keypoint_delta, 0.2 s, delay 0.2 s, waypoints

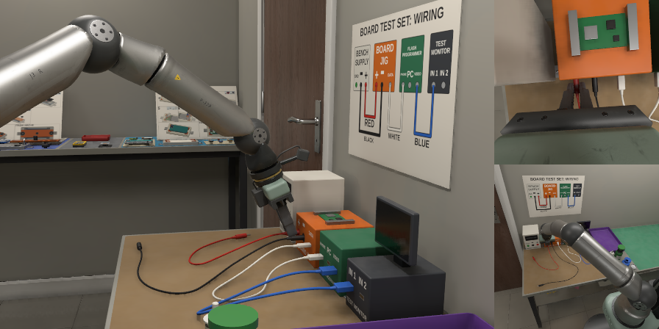R 94 314 1058, 38 92 7, 18 0 -98, 11. Camera 365, 0 16 99, 100 0 0

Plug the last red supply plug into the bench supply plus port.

R496484500496502511500502489
